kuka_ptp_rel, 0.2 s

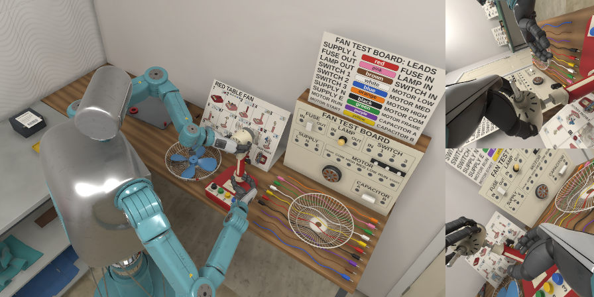R joints 9 46 -24 113 79 -17 68, 480 -146 188, 20 98 0, 93 -19 -31, 37, tips 14 21 124, 21 73 125, 4 72 126. L joints 101 9 -103 109 18 -74 24, 534 -64 292, 87 27 -42, -30 95 -1, 64, tips 16 -5 125, 22 -83 125, 5 -83 126. Torso joints 348. Base. Camera -113 -853 1281, 41 57 -71, 83 -56 2

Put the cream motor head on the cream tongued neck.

R: PTP_REL {A1 0.02, A2 0.02, A3 -0.01, A4 -0.04, A5 0.12, A6 0.02, A7 -0.09}
R: GRIP(37.1)
L: PTP_REL {A1 -0.35, A2 -0.10, A3 -0.21, A4 -0.13, A5 -0.42, A6 -0.01, A7 0.15}
L: GRIP(48.3)
